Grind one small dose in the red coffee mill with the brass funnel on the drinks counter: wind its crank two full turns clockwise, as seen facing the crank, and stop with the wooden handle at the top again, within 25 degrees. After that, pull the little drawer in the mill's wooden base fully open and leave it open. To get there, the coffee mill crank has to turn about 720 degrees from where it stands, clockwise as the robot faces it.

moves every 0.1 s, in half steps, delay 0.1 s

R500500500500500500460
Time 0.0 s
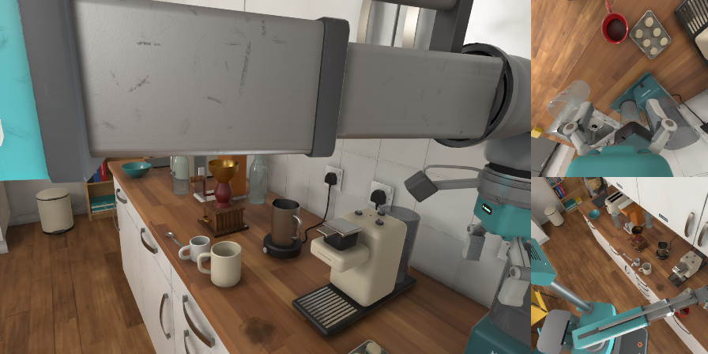C518 R571552322500600501517499599070e547503316

R493500510500498497460
R481500521499496493460
R466498539497492489460
R454498553496488484460
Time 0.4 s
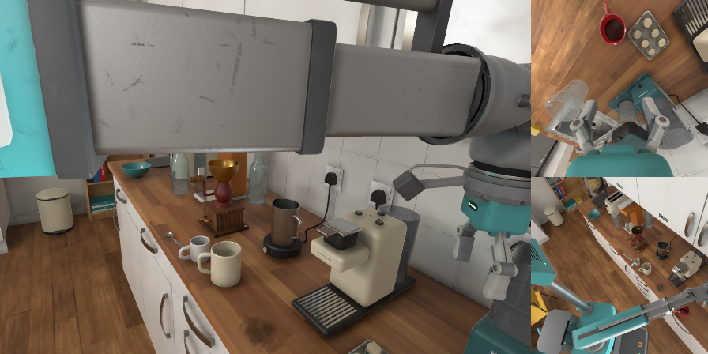C518 R569552326504600500515500599057e544503318

R444496569497486480460
R439494577499484476460
R433492580499482476466
R433490580502482476500
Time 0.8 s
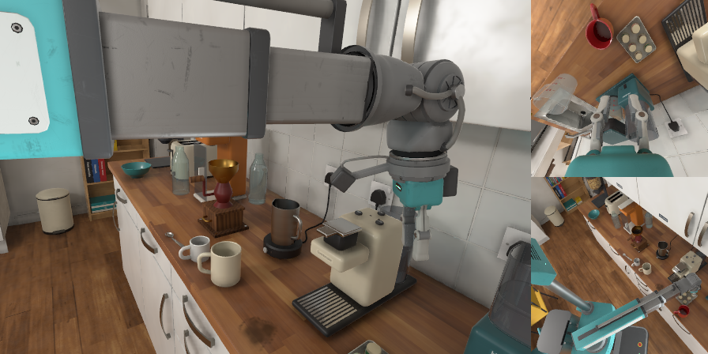C518 R557551341519598499503500600020e527503330

R434488582502482476500
R434486582502482476500
R434486582503480477500
R436484580504480476500
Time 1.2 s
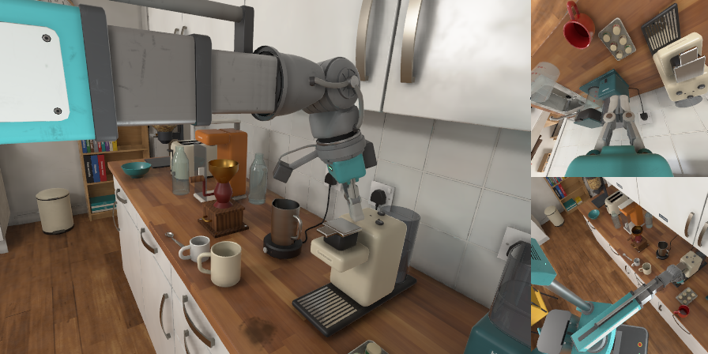C518 R542548359537593503490501599000e505503343

R436482580504480476500
R436480580506480477500
R434478582507480476500
R436476580509480477500
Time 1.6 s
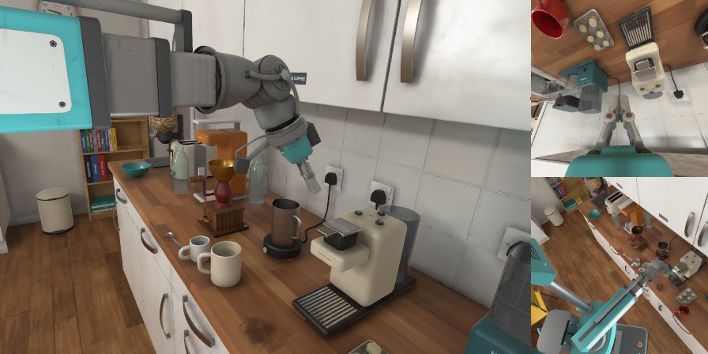C518 R528544377552585513475501597000e486503353

R436476580509480477500
R436474580509482477500
R436474580510482479500
R436472580510480479500
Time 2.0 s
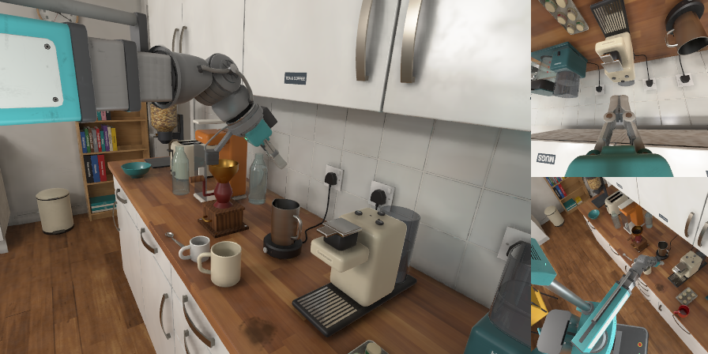C518 R513539395563573526462501592000e469503362

R437470579511480480500
R437470579513482479500
R436468580513484479500
R436466580513484482500
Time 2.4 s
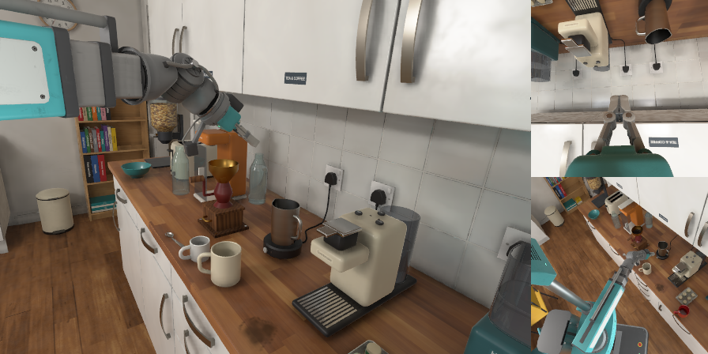C518 R499532413569560540449500586000e454503370

R436464580513482482500
R439464577514482480500
R437466579516484482500
R436466577516486482500
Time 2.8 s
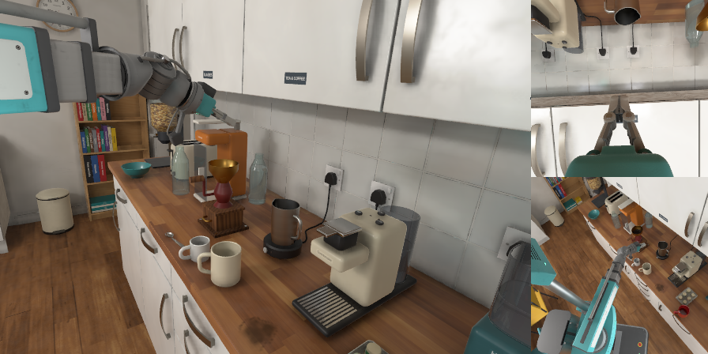C518 R485525430571545554439500579000e442503379

R436464577516486482500
R436462577516486482500
R439460577516486485500
R439460577516486485500
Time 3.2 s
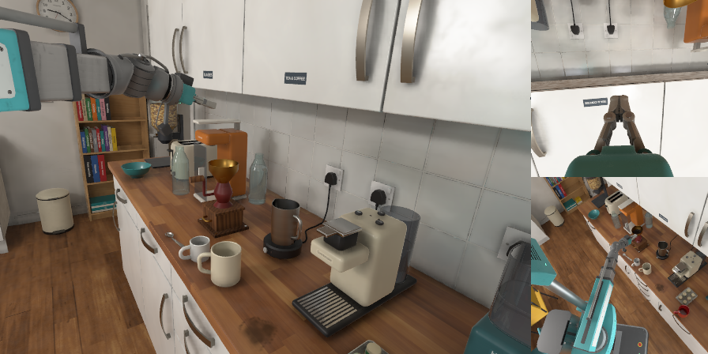C518 R471517448570529566431500573000e431503390

R437460576517486483500
R436460577518488485500
R436460577518488485500
R437460576518488485500
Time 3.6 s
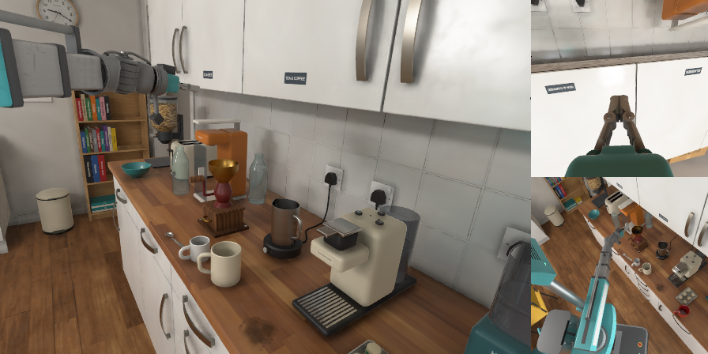C518 R456509465565512575425500566000e421503402

R437460576518490485500
R437460576518490485500
R442464569518490487500
R449468559517492489500
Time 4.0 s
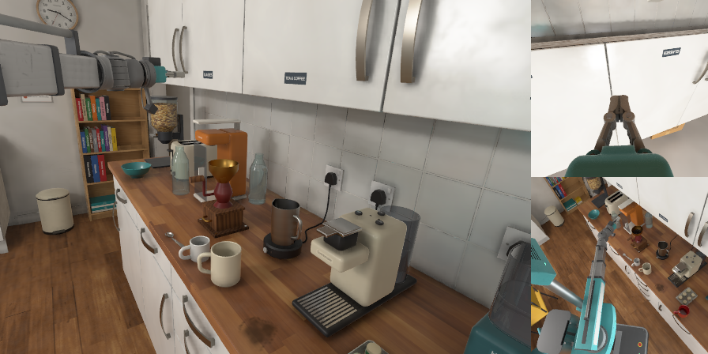C518 R443500482560495580420500560000e412503416

R461474546513494490500
R474482531509496494500
R486488517
R496494504501500499500
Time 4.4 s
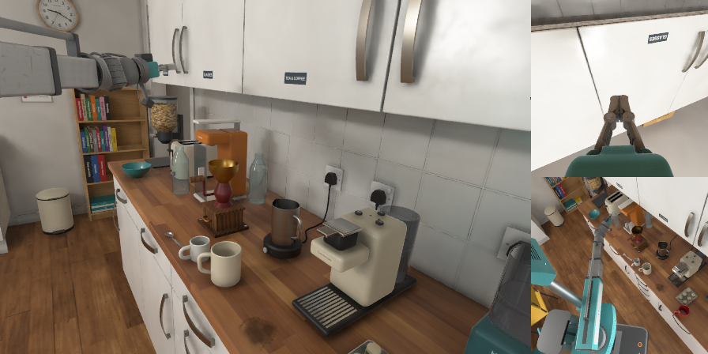C518 R435496491556485581418500557000e406503426

hold
hold
hold
R500502500
R500508500e501510499
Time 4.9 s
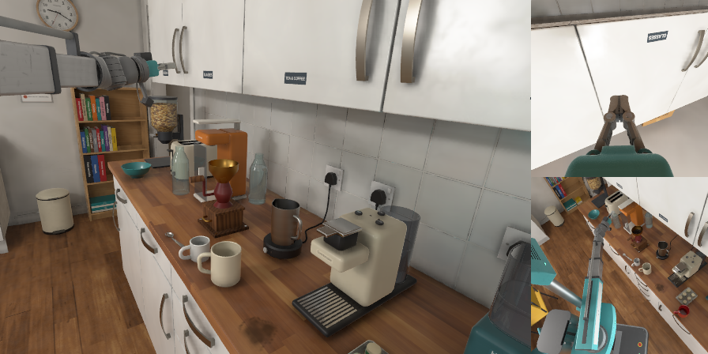C518 R435495491556485581418500557000e405503426

R500516500e501516499
R500522500e501522499
R500528500e501528499
R500534500e501536499
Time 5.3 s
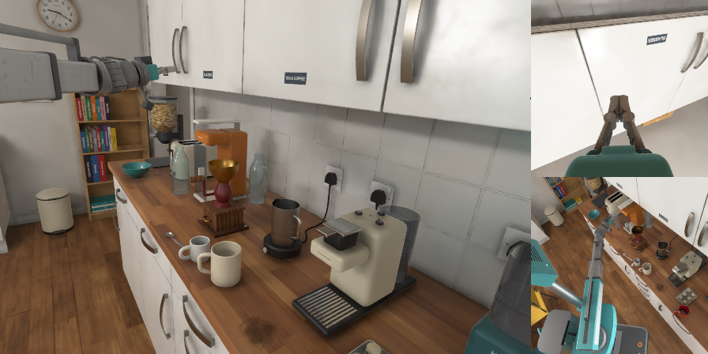C518 R435498491556484581418500557000e405506426

R501542499e501540499
R501548499e501544499
R500554500e501544499
R500554500e500544500
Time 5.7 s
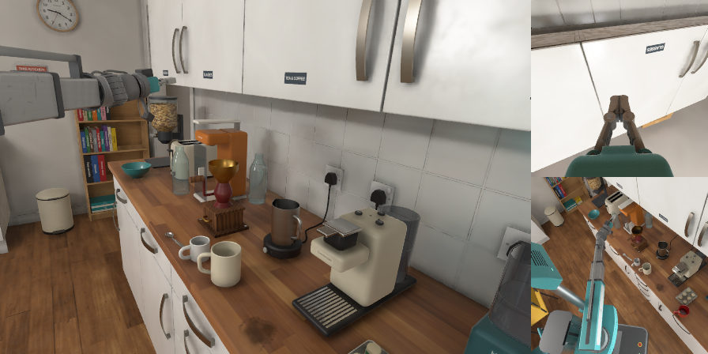C518 R435507491556485581418500557000e405514426

R500552500e500544500
R500550500e501544499
R500548500e500544500
R500550500e501544499
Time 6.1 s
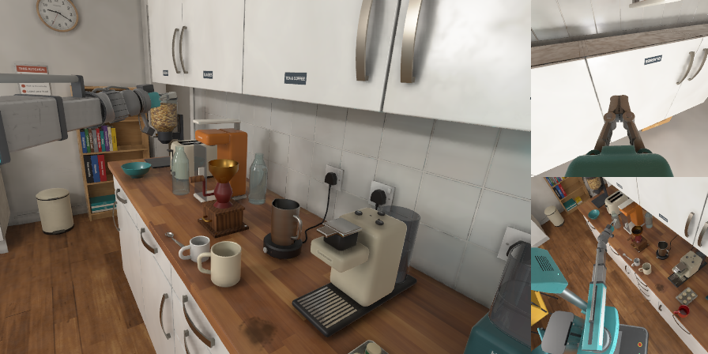C518 R435518491557486581418500557000e405524426

R500550500e501544499
R500550500e501544499
R500550500e501544499
R500550500e501544499
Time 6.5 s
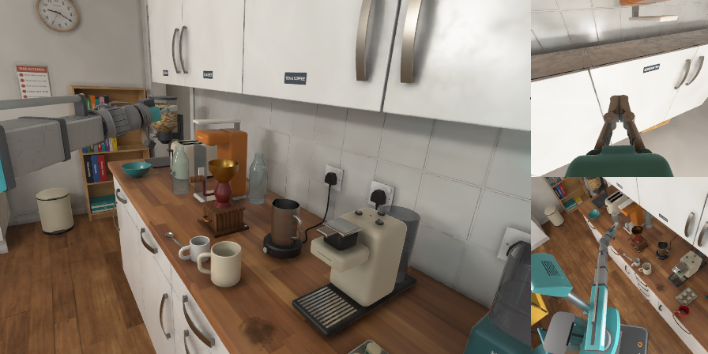C518 R435528491556486581418500557000e405535426

R500550500e501544499
R501550499e501544499
R501550499e501542499
R500548500e501544499
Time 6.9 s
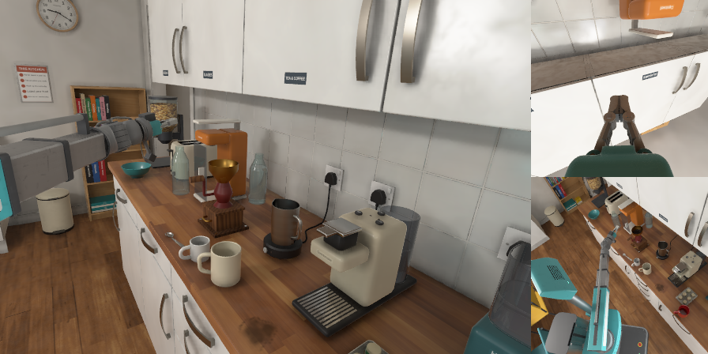C518 R435538491557486581418500557000e405544426

R500548500e500542500
R500548500e501542499
R500550500e501544499
R500548500e501544499
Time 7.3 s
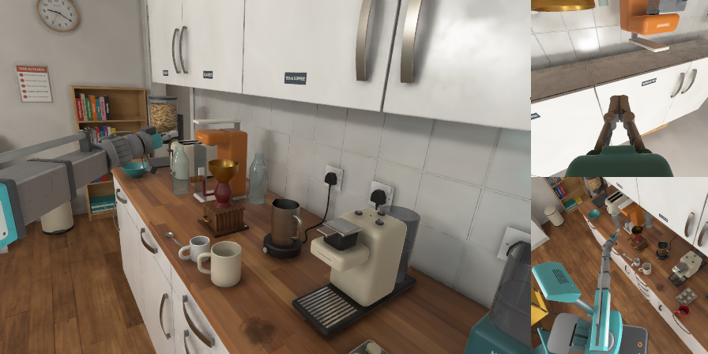C518 R435548491556486581418500557000e405555426

R500548500e501542499
R500550500e501542499
R500548500e501542499
R500548500e501542499
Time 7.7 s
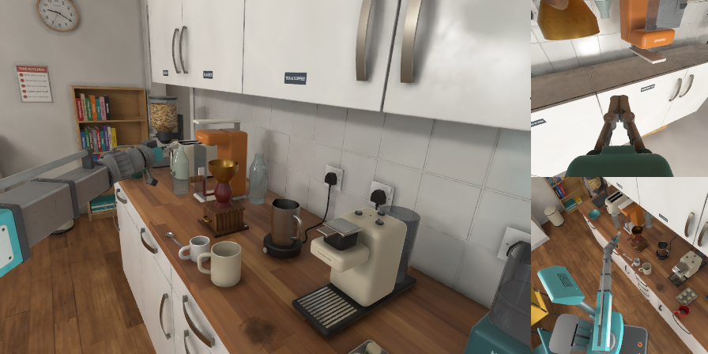C518 R435558491557486581418500557000e405565426

R501550499e501544499
R500550500e501544499
R500550500e501544499
R500548500e501542499
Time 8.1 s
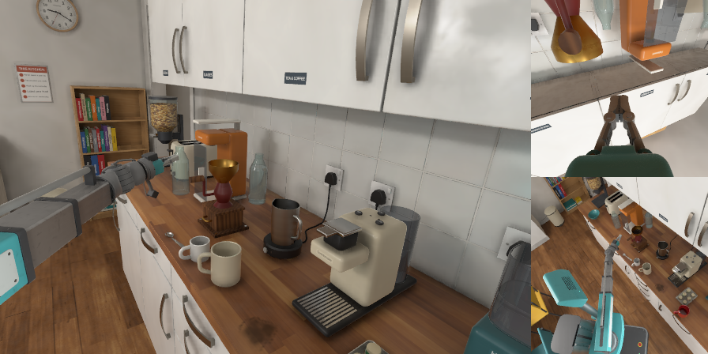C518 R435568491556486581418500557000e405575426

R500550500e501544499
R500548500e501542499
R500542500e501544499
R501534499e503542500
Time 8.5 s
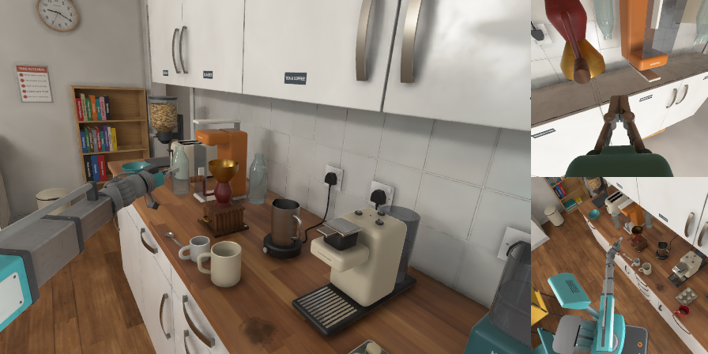C518 R435578491556486581418500557000e405585426

R501526499e503532500
R500518500e500518500
R500510500e500510500
hold
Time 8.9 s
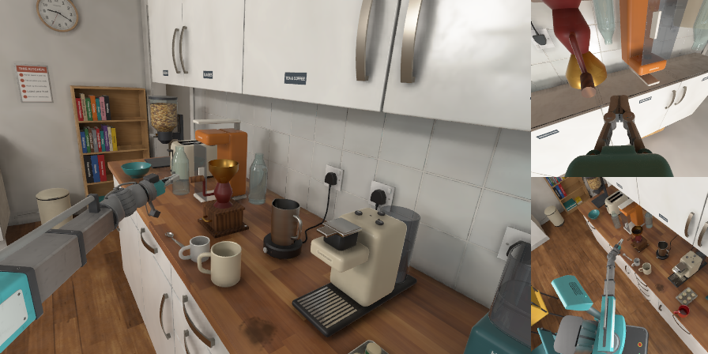C518 R435584491556484581418500557000e405592426

hold
R521496513501500499500
R541496524
R541496524501500499500
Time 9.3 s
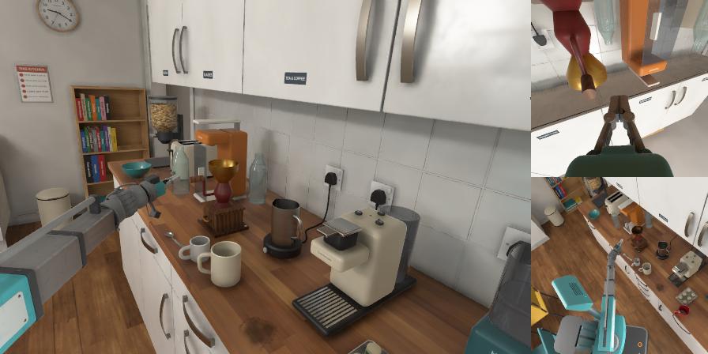C518 R436584492556484581418500557000e407592427

R524496516
R513498507
R507500504
hold
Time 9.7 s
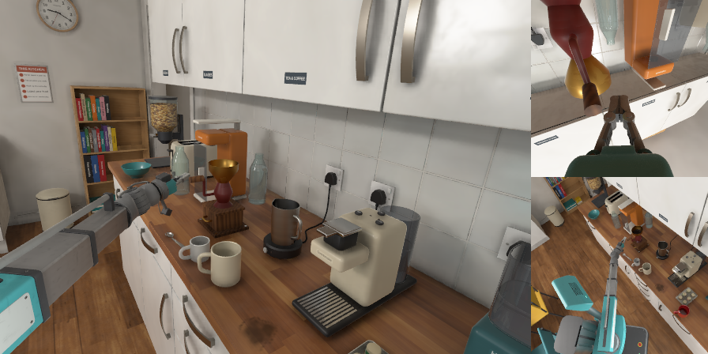C518 R443584496556483581418500557000e412592431

R500498500
hold
hold
R506494492503502500500
R513490479506502497500
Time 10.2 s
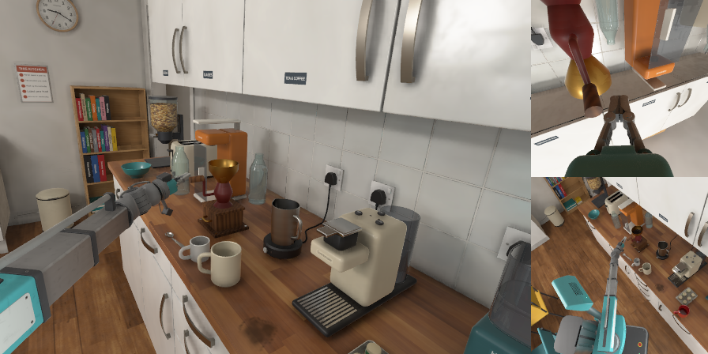C518 R443583496556482581418500557000e412592432

R526494463
R534500452500500500500
R539512445494502506500
R540524444489502508500
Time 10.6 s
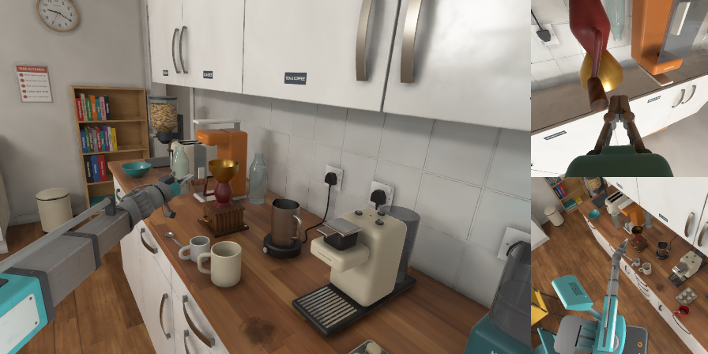C518 R448583488557481580418500558000e416592425

R539534448483500511500
R537540452480500514500
R533546456479500515500
R526552463474500517500
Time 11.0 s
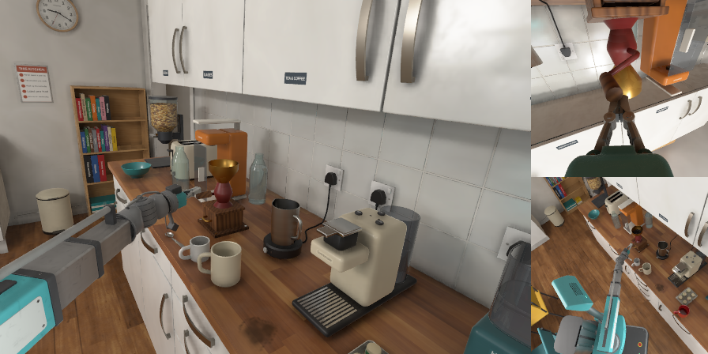C518 R456590477558497581418500558000e422592414

R519558476472502520500
R509562489470502521500
R496564504469500522500
R487564515469500522500
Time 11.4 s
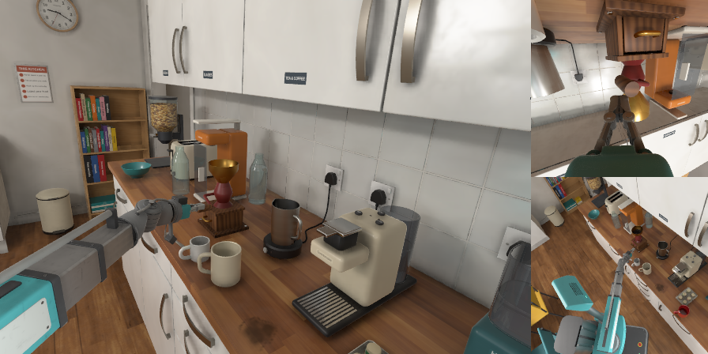C518 R459602473557521579419500559000e425592409

R479560530470500521500
R471556537470498521500
R467548544474498517500
R464538549480500514500
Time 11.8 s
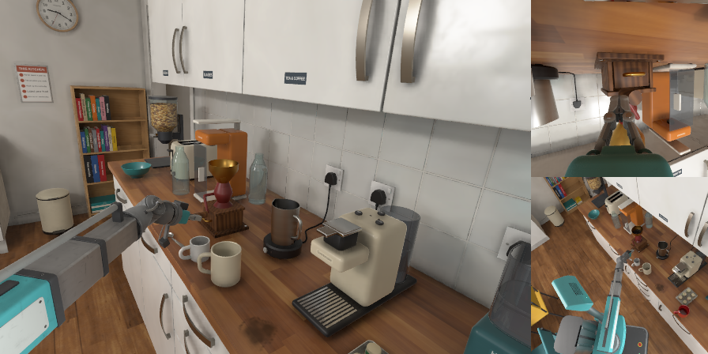C518 R454615479551546572419500558000e424592417

R463526553487500510500
R461514558493500504500
R461500558500500500500
R460486559507500496500
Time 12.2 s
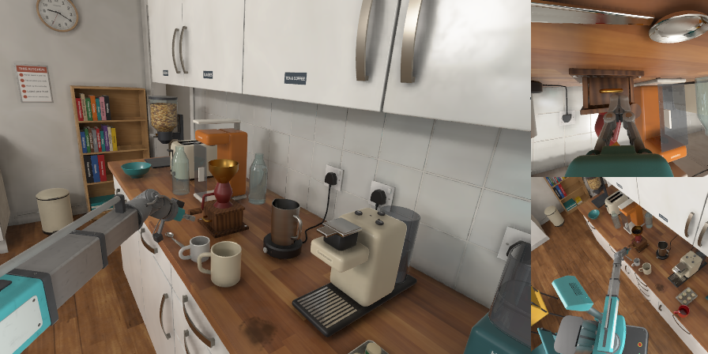C518 R447619490549555568419501558000e420592430

R463474556514500492500
R466464553518500487500
R470454546524500485500
R476444538527500482500
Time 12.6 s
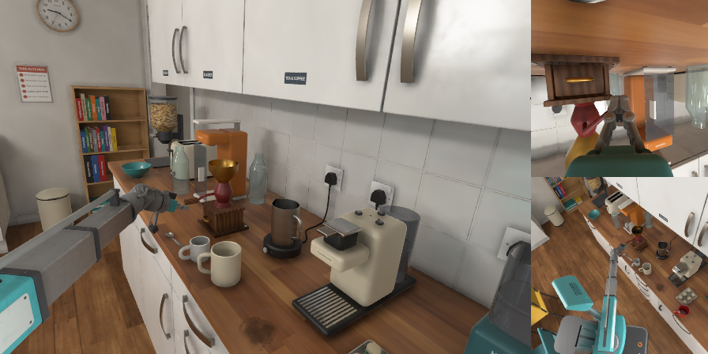C518 R439614501553544573419500558000e411592440

R484436527531498478500
R491434514533498476500
R500434503534500478500
R506432492533500479500
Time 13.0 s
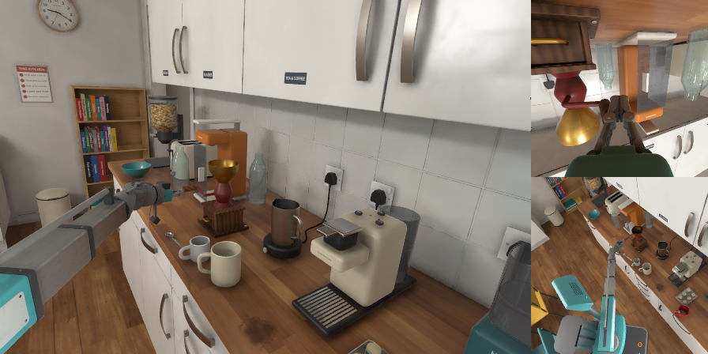C518 R436601505557518580419500558000e406592441

R513432479531498478500
R520436469528500478500
R527442459526500480500
R531452455521500485500
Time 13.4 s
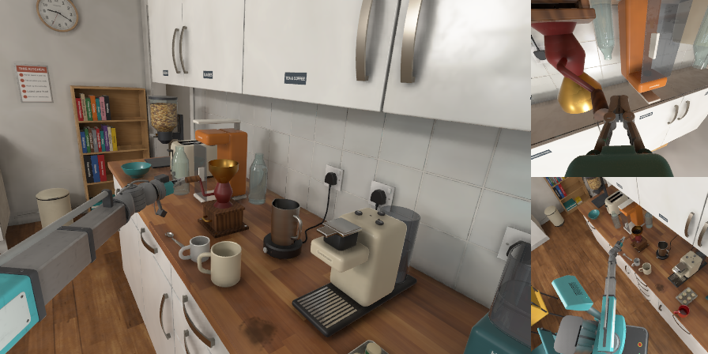C518 R439588501558491581419500558000e408592437

R539466448516500490500
R541480442509500494500
R543498441500502500500
R543514444491502506500
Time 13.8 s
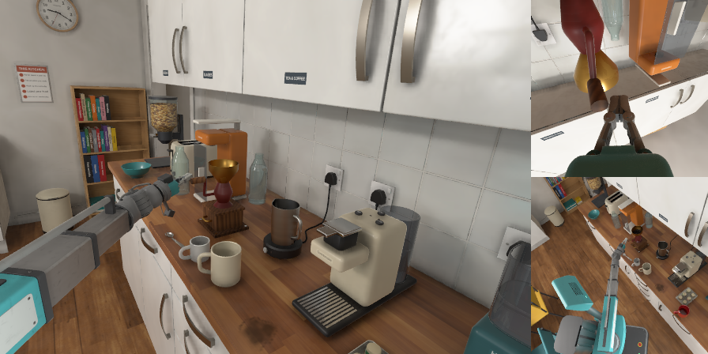C518 R447582490556480580418500558000e415592428

R541526445487500510500
R539534448484500513500
R537542452480502514500
R531548458476502515500
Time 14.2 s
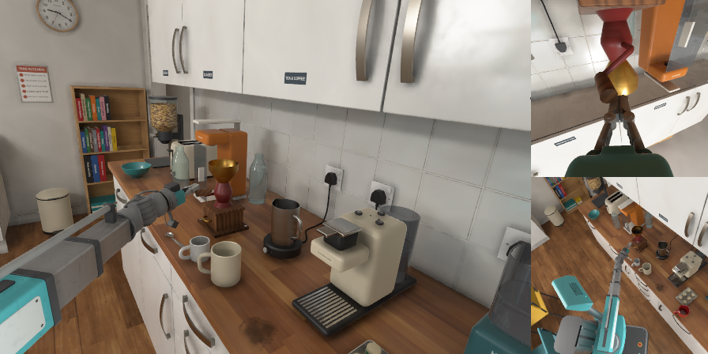C518 R455588479558492581418500558000e421592416

R526554466473500518500
R519558476473500521500
R506562492470502521500
R494564506467502521500
